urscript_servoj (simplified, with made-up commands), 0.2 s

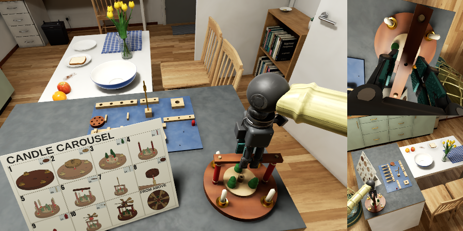R joints 136 83 38 129 90 82 -42, 520 -437 172, 0 0 -100, -100 8 0, 40. Torso joints 742. Base. Camera 158 -214 698, 73 -3 -69, -8 -100 -4
servoj([2.3771, 1.4541, 0.6601, 2.2507, 1.5659, 1.4352, -0.7304])
rq_move(165)
set_torso([0.742])
set_base([0.000, 0.000, 0.0000])

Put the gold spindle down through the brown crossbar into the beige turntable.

sync()
